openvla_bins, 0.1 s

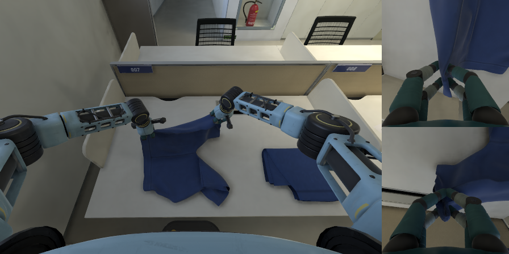R 141 -43 801, -7 30 95, -97 19 -14, 0, tips 19 -2 131, 19 6 132, -19 8 130, -19 -9 130. L -199 30 751, -5 39 92, 20 91 -37, 0, tips 19 -1 129, 19 -14 134, -19 -8 133, -19 8 132. Base. Head 0 55. Camera 1572, 0 -57 -82

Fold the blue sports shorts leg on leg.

128 128 128 128 128 128 0 128 128 128 128 128 128 128 128 128 128 128 128 128 128 128 128 128 128 0 128 128 128 128 128 128 128 128 128 128 128 128 128 128 128 128 128
